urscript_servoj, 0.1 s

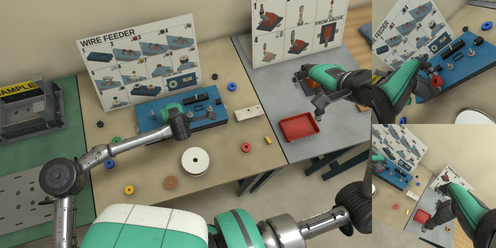R joints 33 92 37 98 95 -110 10, 365 -471 379, 0 0 -100, 100 0 0, 96, tips 15 -12 123, 21 106 124, 4 106 125, -13 107 122, -28 104 102. L joints 110 -2 -92 83 -119 87 -93, 521 -157 101, 0 1 -100, -100 -1 0, 29, tips 15 -24 124, 24 -69 125, 6 -68 125, -10 -41 57, -21 -41 52. Torso joints 172. Camera 111 -97 986, 41 -9 -91, -28 -96 -3
servoj([0.5753, 1.6083, 0.6499, 1.7182, 1.6624, -1.9227, 0.1799]) # right
rq_move(0) # right
set_thumb([0.015, -0.012, 0.123]) # right
set_index([0.021, 0.106, 0.124]) # right
set_middle([0.004, 0.106, 0.125]) # right
set_ring([-0.013, 0.107, 0.122]) # right
set_little([-0.028, 0.104, 0.102]) # right
servoj([1.9281, -0.0410, -1.6103, 1.4539, -2.0746, 1.5144, -1.6147]) # left
rq_move(177) # left
set_thumb([0.015, -0.024, 0.124]) # left
set_index([0.024, -0.069, 0.125]) # left
set_middle([0.006, -0.068, 0.125]) # left
set_ring([-0.010, -0.041, 0.057]) # left
set_little([-0.021, -0.041, 0.052]) # left
set_torso([0.172])

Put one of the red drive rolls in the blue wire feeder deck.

servoj([0.5757, 1.6081, 0.6503, 1.7187, 1.6634, -1.9230, 0.1812]) # right
servoj([1.9210, -0.1610, -1.6040, 1.2291, -2.0751, 1.4066, -1.7660]) # left
rq_move(217) # left
set_thumb([0.017, -0.047, 0.118]) # left
set_index([0.022, -0.058, 0.122]) # left
set_middle([0.006, -0.058, 0.121]) # left
set_ring([-0.010, -0.041, 0.056]) # left
